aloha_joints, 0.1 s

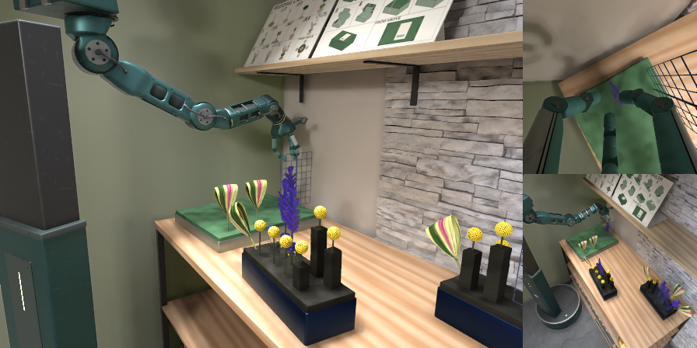R joints 28 54 50 26 -52 137, 713 -289 266, 30 -17 -94, -95 -12 -28, 32, tips 0 -24 152, 21 12 153, -21 12 153. Torso joints 826. Base. Camera -569 -897 489, 85 49 -21, 50 -86 1
[0.480, 0.950, 0.875, 0.448, -0.914, 2.389, 0.22, 0.000, -0.024, 0.152, 0.021, 0.012, 0.153, -0.021, 0.012, 0.153, 0.826, 0.000, 0.000, 0.000]

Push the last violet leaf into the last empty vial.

[0.480, 0.950, 0.865, 0.450, -0.907, 2.384, 0.22, 0.000, -0.024, 0.152, 0.021, 0.012, 0.152, -0.022, 0.012, 0.153, 0.826, 0.000, 0.000, 0.000]
